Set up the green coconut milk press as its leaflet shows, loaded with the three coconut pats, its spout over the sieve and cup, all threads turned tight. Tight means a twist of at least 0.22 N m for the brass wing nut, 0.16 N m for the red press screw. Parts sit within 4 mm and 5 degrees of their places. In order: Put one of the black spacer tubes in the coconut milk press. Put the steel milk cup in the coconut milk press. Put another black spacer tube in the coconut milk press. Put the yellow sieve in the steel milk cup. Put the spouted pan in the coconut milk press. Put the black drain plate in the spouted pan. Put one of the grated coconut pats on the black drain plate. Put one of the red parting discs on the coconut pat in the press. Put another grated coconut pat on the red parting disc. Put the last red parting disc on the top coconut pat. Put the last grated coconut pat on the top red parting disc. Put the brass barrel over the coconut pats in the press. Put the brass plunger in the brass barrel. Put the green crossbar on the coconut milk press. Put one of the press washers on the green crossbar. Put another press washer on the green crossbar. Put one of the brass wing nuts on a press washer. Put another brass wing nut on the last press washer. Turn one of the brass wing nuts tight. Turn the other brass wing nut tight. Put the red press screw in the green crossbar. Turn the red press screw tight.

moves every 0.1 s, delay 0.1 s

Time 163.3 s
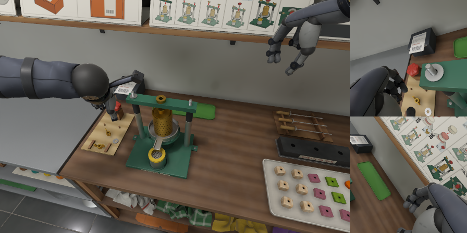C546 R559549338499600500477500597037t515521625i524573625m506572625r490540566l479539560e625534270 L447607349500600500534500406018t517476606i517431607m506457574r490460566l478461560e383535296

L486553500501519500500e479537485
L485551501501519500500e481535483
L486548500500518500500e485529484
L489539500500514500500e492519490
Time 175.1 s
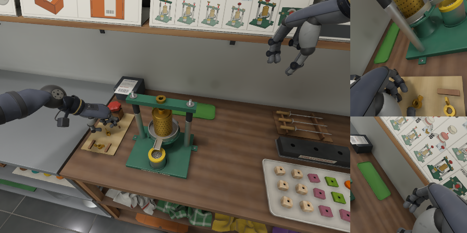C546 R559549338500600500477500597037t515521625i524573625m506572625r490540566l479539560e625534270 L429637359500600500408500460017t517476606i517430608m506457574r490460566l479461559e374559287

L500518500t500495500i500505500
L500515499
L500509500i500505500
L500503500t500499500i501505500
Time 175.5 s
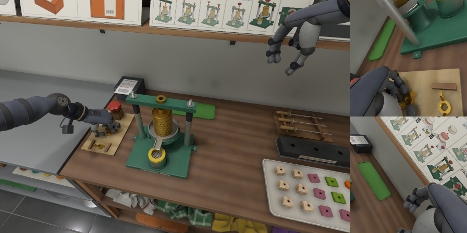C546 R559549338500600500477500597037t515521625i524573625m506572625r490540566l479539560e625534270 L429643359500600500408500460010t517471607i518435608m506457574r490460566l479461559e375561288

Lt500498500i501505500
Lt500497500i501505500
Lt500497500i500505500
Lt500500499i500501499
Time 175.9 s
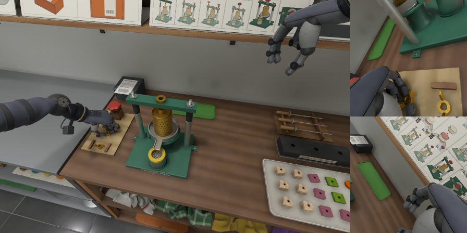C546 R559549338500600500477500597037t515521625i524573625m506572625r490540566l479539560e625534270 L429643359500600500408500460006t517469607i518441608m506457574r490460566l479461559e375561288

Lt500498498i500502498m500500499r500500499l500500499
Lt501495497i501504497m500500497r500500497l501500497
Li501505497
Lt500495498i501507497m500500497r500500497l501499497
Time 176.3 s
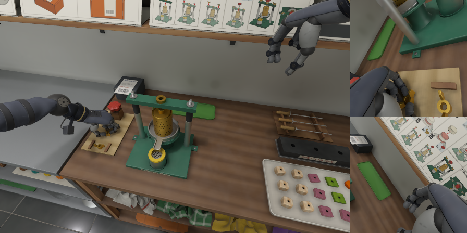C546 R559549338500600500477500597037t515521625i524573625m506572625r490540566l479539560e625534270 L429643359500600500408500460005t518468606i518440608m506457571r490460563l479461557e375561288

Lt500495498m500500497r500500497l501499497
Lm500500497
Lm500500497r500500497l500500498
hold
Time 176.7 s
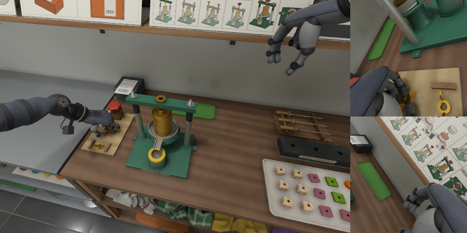C546 R559549338500600500477500597037t515521625i524573625m506572625r490540566l479539560e625534270 L429643359500600500408500460004t518468606i518440608m506457567r490460560l479460554e375561288

L500499500m500500497r500499497l500500498
L500491500
L501481499m500500497l500499499
L504470495500499500500m500499498r499499499l500499499e494487492
L507462491500498500500e492484489
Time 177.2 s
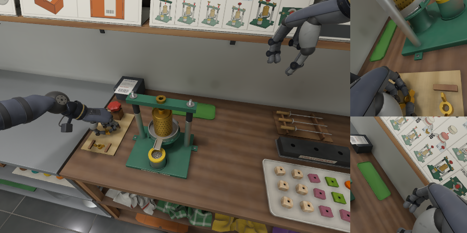C546 R559549338500600500477500597037t515521625i524573625m506572625r490540566l479539560e625534270 L430638358500600500408500460004t518468606i518440608m506456564r490459557l479460552e373558286

L510457491500498500500e492485489
L513454493499498500500m500499499r500499499l500499499e496487492
L515452497e498487496
L515453499500499500500e500487499
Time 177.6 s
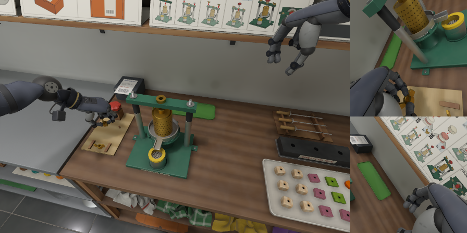C546 R559549338500600500477500597037t515521625i524573625m506572625r490540566l479539560e625534270 L435618355500600500410500457005t518468606i518440608m506455563r490458556l478459551e371552282

L515453500500498500500e502486502
L517453501e504485505
L519454502500499500500
L523456501500499500500
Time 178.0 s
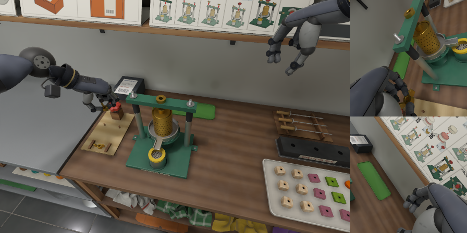C546 R559549338500600500477500597037t515521625i524573625m506572625r490540566l479539560e625534270 L442598355500600500411500455005t518468606i518440608m506455563r490458556l478458551e373546284

L527460500499499500500
L532464499499499500500
L537473498500499500500
L539484496e517484518
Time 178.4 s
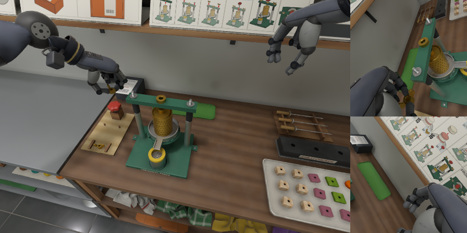C546 R559549338500600500477500597037t515521625i524573625m506572625r490540566l479539560e625534270 L454581355500600500411500454005t518468606i518440608m506455563r490458556l478458551e378539291

L532496496e514488514
L522503497t499496498i502508496r500499500
L511505498
hold
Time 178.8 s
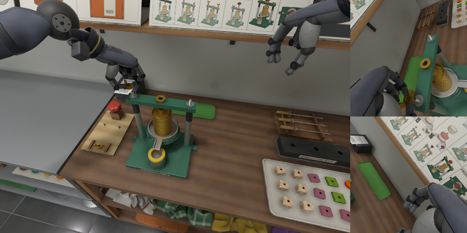C546 R559549338500600500477500597037t515521625i524573625m506572625r490540566l479539560e625534270 L466580354500600500412500453005t518468606i518440608m506455563r490457556l478458551e382536295

hold
hold
L500500500
L500502500502500499500
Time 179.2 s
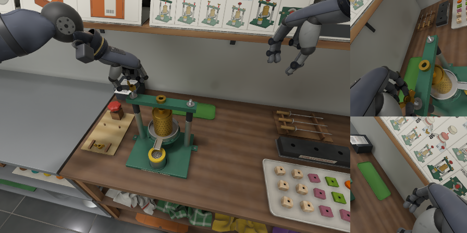C546 R559549338500600500477500597037t515521625i524573625m506572625r490540566l479539560e625534270 L467580354500600500412500453005t518468606i519440608m506455563r490457556l478458551e383536295

L499504500504500497500
L498505500505500496500
L499505500
L500505500501500499500
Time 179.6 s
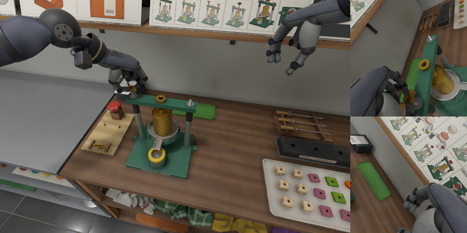C546 R559549338500600500477500597037t515521625i524573625m506572625r490540566l479539560e625534270 L466582354504600505412506453005t518468606i519440608m506455563r490457556l478458551e380538293

L501506500
L500505500
L500503500
hold
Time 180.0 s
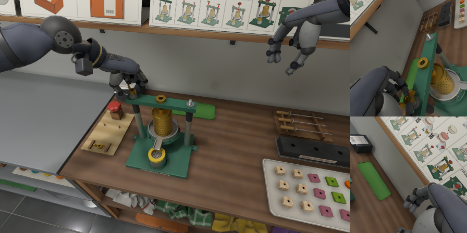C546 R559549338500600500477500597037t515521625i524573625m506572625r490540566l479539560e625534270 L466584354504600505412506454005t518468606i519440608m506455563r490457556l478458551e380539293

L500500500
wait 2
L500502500
L500504500501500500500i501507496
L500504500t500499499i500503498
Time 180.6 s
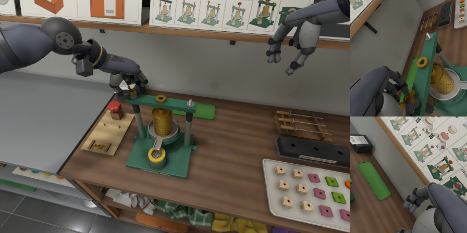C546 R559549338500600500477500597037t515521625i524573625m506572625r490540566l479539560e625534270 L467585354504600506412506454005t518468606i519440608m506455563r490457556l478458551e380540293

Lt500501500i500499500
Lt500502500i500498500
Lt500504501i500497500
Lt500504501i500496500
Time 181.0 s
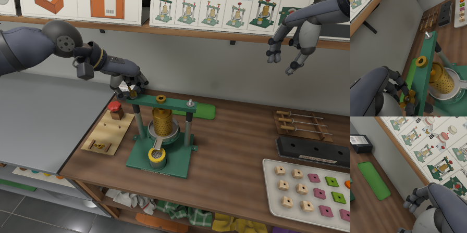C546 R559549338500600500477500597037t515521625i524573625m506572625r490540566l479539560e625534270 L467585354504600506412507454008t518470607i519438608m506455563r490457556l478458551e380540293

Lt499506500i499494500m500501504r500502503l500501503
Lt500503499m500502507r500503504
Lt500501499m500502507r500502506l501502506
Li499499500m500500506l500501503
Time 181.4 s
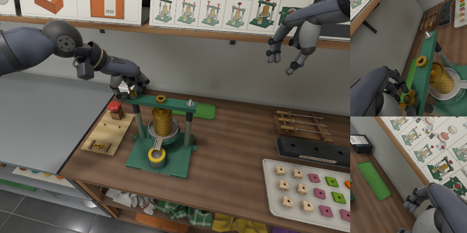C546 R559549338500600500477500597037t515521625i524573625m506572625r490540566l479539560e625534270 L467586354504600506412507454015t517475606i518433608m506457569r490460560l478460554e380540293

Lm500500505
Lr500500502l500500502
Lr500500502
Lm500500501r500500502
Lr500500502l501500502
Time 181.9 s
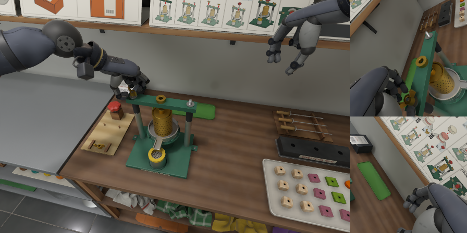C546 R559549338500600500477500597037t515521625i524573625m506572625r490540566l479539560e625534270 L467585354504600506412507454015t518474606i517432608m506457574r490460565l479461559e380540293

Lm500499501
hold
L500499500
L500492500
L500483500
L496477499500497500500
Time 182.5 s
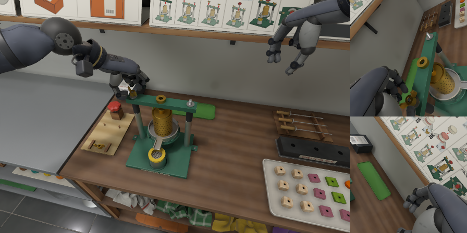C546 R559549338500600500477500597037t515521625i524573625m506572625r490540566l479539560e625534270 L467582354504600506412507454015t518474606i517432608m506456574r490460566l479461559e380539293

L490476497499495500500
L478484494499490500500m500501500e488495482
L465495492499486500500
L461508491499484501500
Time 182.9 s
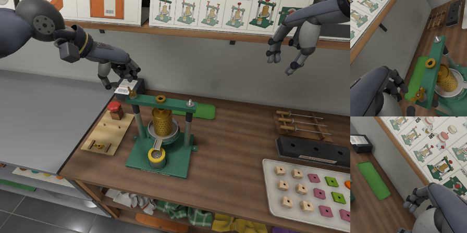C546 R559550338499600500477500597037t515521625i524573625m506572625r490540566l479539560e625534270 L457576352503600506419506441015t518474606i517432608m506457575r490460566l479461559e375538285

L465519491499483501500
L471528491499482501500
L475533492499483500500t500501500i500499499
L478536492499483500500
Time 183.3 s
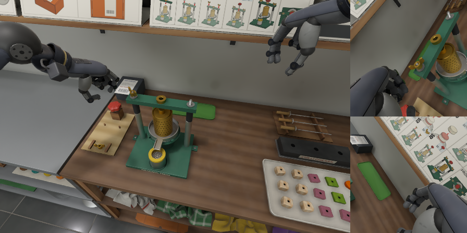C546 R559549338500600500477500597037t515521625i524573625m506572625r490540566l479539560e625534270 L444587348501600505437505422015t518474606i517432608m506457574r490460566l479461559e368545274

L479538492498483501500i500499500
L480540493499483501500
L482542493499483500500
L483543493499483500500
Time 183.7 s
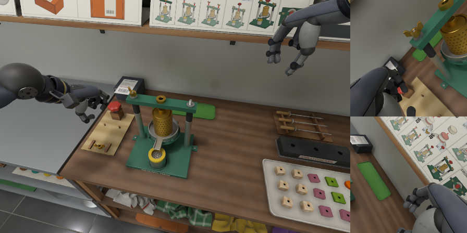C546 R559549338500600500477500597037t515521625i524573625m506572625r490540566l479539560e625534270 L435604345500600503459503409016t518475606i517431608m506457574r490460566l479461559e365551267

L483543494499483500500
L484544495499483500500
L485543496499483500500
L489536497499485500500
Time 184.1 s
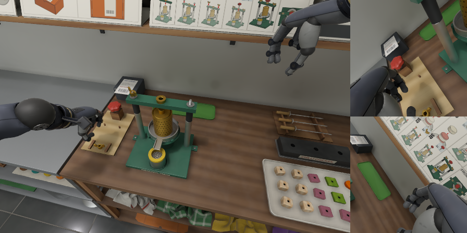C546 R559549338500600500477500597037t515521625i524573625m506572625r490540566l479539560e625534270 L428623342500600501484501401016t518475606i517431608m506457574r490460566l479461559e365555266

Re500501500 L493527498500488500500e503500510
L496515500500492500500
hold
hold
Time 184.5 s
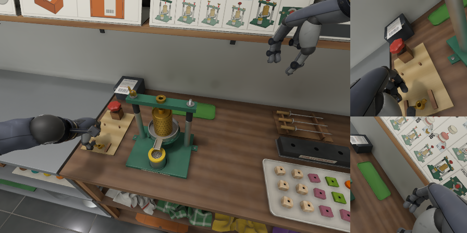C546 R559549338500600500477500597037t515521625i524573625m506572625r490540566l479539560e625534270 L426631342500600500496500400016t518475606i517431608m506457574r490460566l479461559e365554269

hold
L499509500
L499518500500501500500
L499521500
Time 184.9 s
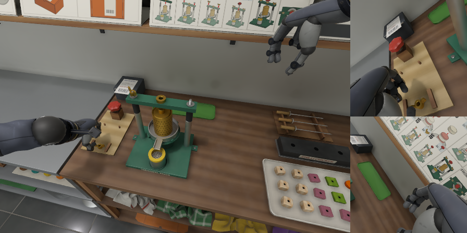C546 R559549338500600500477500597037t515521625i524573625m506572625r490540566l479539560e625534270 L426634342500600500495500400016t518475606i517431608m506457574r490460566l479461559e366555270

L499520500t500496500i500504500
L500518500t500495500i500505500
L500515499i501505500
L500509499i501505500
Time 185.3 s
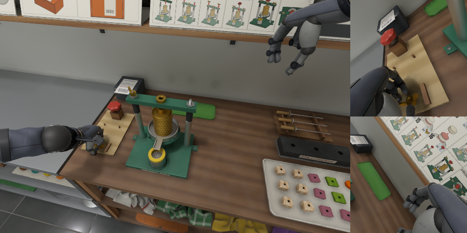C546 R559549338500600500477500597037t515521625i524573625m506572625r490540566l479539560e625534270 L425642342500600500495500400010t518471606i518435608m506457574r490460566l479461559e367556273

Lt500499500i501505500
Lt500498500i500505500
Lt500497500i500505500
Lt500499500i500501499
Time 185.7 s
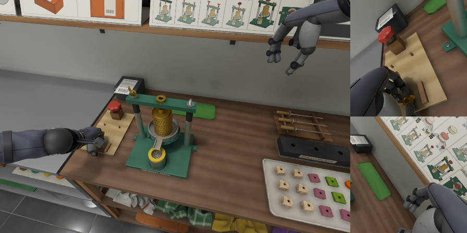C546 R559549338500600500477500597037t515521625i524573625m506572625r490540566l479539560e625534270 L425643342500600500495500400006t517469607i518440609m506457574r490460566l479461559e367557274

Lt500499499i500503498m500500499r500500499
Lt500496498i501505497m500500497r500500497l500500497
hold
Lt500494497i501507497m500500497r500500497
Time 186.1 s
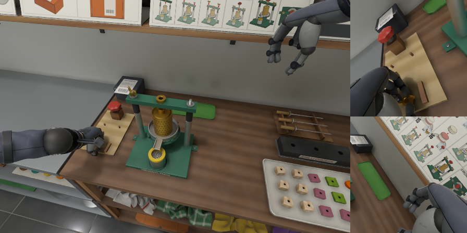C546 R559549338500600500477500597037t515521625i524573625m506572625r490540566l479539560e625534270 L425643342500600500495500400005t517468607i518440608m507457572r490460563l479460557e367557274

Lt500497498i501505498m500500497r500500497l501499498
Lt501498498i501504498m500500497l501499498
Lt501498499m500500497r500499497l500500498
Ll500500498
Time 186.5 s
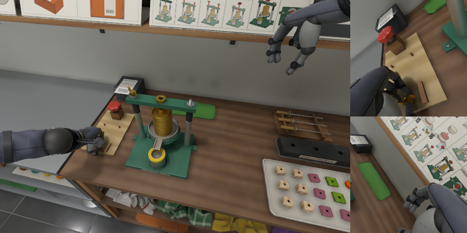C546 R559549338500600500477500597037t515521625i524573625m506572625r490540566l479539560e625534270 L425643342500600500495500400005t518468607i518440608m507457568r490460560l479460555e367557274

Lt500498499m500499498l500500499
hold
hold
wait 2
L501490500
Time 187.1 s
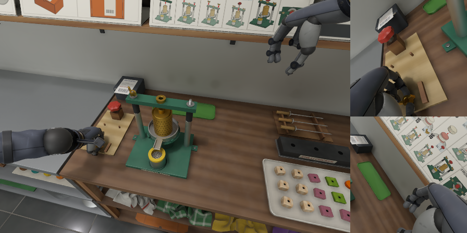C546 R559549338500600500477500597037t515521625i524573625m506572625r490540566l479539560e625534270 L425643342500600500495500400005t518468607i518440608m507456566r490459559l479460554e367557274

L502479499500501500500
L508467497500502500500
L516460495500503500500
L522456493500505500500
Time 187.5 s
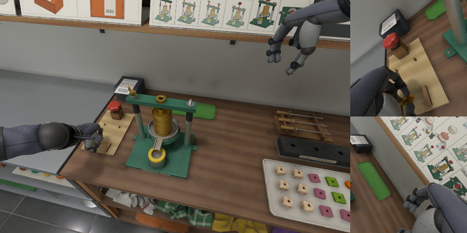C546 R559549338500600500477500597037t515521625i524573625m506572625r490540566l479539560e625534270 L428632341500600500493500400005t518468607i518440608m507456566r490459559l479460554e366555270

L524455492499505500500
L525454492499505500500
L526455492500506500500t500497498i501505498
L526456491500507500500m500500499r499499499
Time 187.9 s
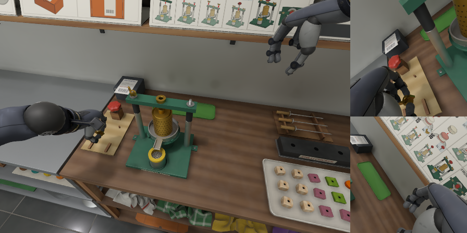C546 R559549338500600500477500597037t515521625i524573625m506572625r490540566l479539560e625534270 L438613338500600500486500401005t518468607i518440608m507456566r490459559l479460554e366551271

L528457491500509500500t500496497i501506497m500500498l500499499e506483513
L530458493500511500500t500497498r500499498l500499498e510478517
L533460494499512500500i500505498e511478520
L537463495499513500500t499498498l501500500
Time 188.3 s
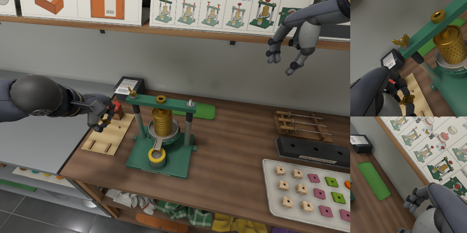C546 R559549338500600500477500597037t515521625i524573625m506572625r490540566l479539560e625534270 L451594334500600501471500404005t518468607i518440608m507456565r490458558l478459552e370543279

L541467498500513500500m500500501r500500501
L545474502500512499500m500500502l500501501
L548481505500512499500r500500502l500501501
L549487509500510500500e535478534
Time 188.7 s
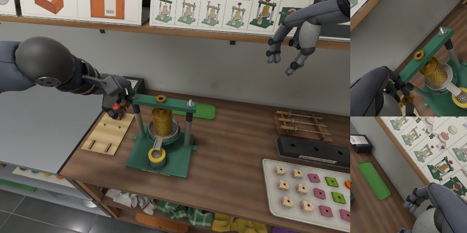C546 R559549338500600500477500597037t515521625i524573625m506572625r490540566l479539560e625534270 L469581334500600500454500411005t517468607i518440609m507456566r490458558l478459553e381534293

L550491511500509500500e539480533
L551494512500508499500e540485531
L550498513500507499500
L548501513500507500500t500497498i501506497m500500499r500500499l500499499
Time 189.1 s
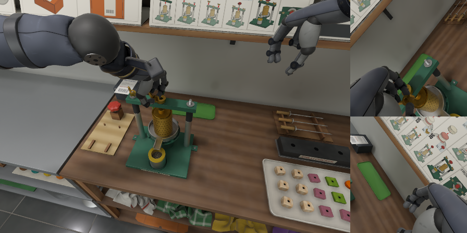C546 R559549338500600500477500597037t515521625i524573625m506572625r490540566l479539560e625534270 L491578339500600500442500418005t517468607i518440609m507456566r490458559l478460553e399527307

L545503513501507500500t500496498i501507497m500499498r499499498
L535505510501506499500i502507496m500499497l500499498
L523507507500505499500t501495497i502508496r500499498
L511505504500503499500t501496497i501507496e509501504
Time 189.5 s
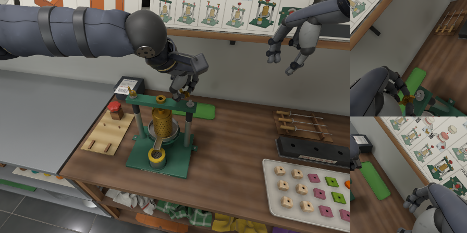C546 R559549338500600500477500597037t515521625i524573625m506572625r490540566l479539560e624534270 L508579344500600500435499424005t517468607i519440608m507455564r490457557l478459552e413527314

Lt501498498i500505498
Li500504498m500501501r500501501l501500501
Lm500501502
Lm500501503r500501502l501501502
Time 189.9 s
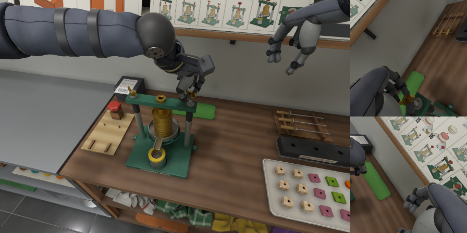C546 R559549338500600500477500597037t515521625i524573625m506572625r490540566l479539560e625534270 L510580344500600500433500426005t518468607i518440609m507455564r490458557l478459552e414527315

hold
L500500500503500502500
L501502499508500507500
L501503498510500510500
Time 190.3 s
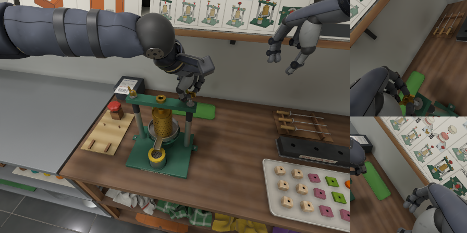C546 R559549338500600500477500597037t515521625i524573625m506572625r490540566l479539560e625534270 L510580344498600503433501426005t518468607i518440609m507456566r490458559l479460553e416525315

L501505498510500510500
L501505499507500507500
L500505500503500503500
L499505500
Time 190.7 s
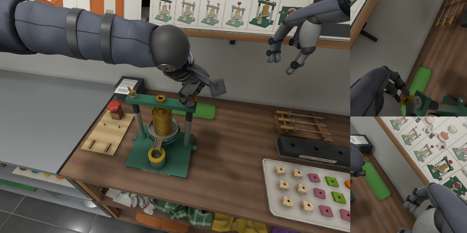C546 R559549338500600500477500597037t515521625i524573625m506572625r490540566l479539560e624534270 L510582344486598515433502426005t518468607i518440609m507456566r490458559l479460553e420522315

L499505499
L500505500t499498499i501505498
hold
hold
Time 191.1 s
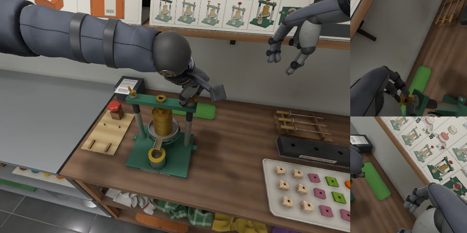C546 R559549338500600500477500597037t515521625i524573625m506572625r490540566l479539560e625534270 L510584344486598515433502426005t518468607i518440608m507456566r490458559l479460553e420523316

hold
Ll500500501
hold
L500502500
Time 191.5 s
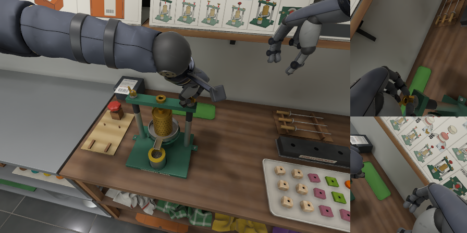C546 R559549338500600500477500597037t515521625i524573625m506572625r490540566l479539560e625534270 L510584344486598515433502426005t517468607i518440608m507456566r490458559l479460554e420523316

L499504500
L499505500t500499499i500502499
Lt501500500i500501500
Lt500502500i500499500
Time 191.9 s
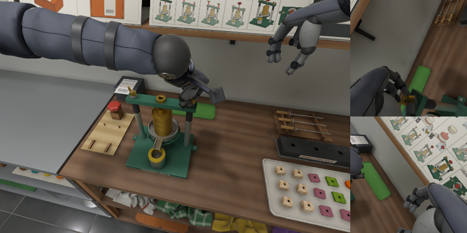C546 R559549338500600500477500597037t515521625i524573625m506572625r490540566l479539560e625534270 L510585344486598515433502426005t518468607i518440609m507456566r490458559l479460554e420524316

Lt500504501i500497500
Lt500505500i500496499
Lt499505499i499493499m500500502r500500502l500500501
Lt499502499m500500505r500500503l500500502
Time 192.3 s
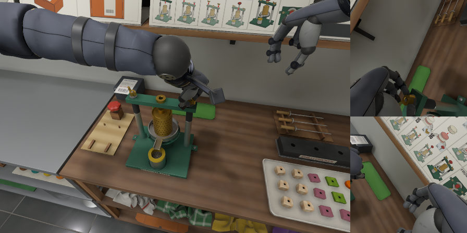C546 R559549338500600500477500597037t515521625i524573625m506572625r490540566l479539560e625534270 L510586344486598515433502426011t518473607i518437608m507456566r490458559l479460554e420524316

Lm500500506r500499503l500500503
Li500499500m500500505r500500502
Lr500500502
Ll500500502
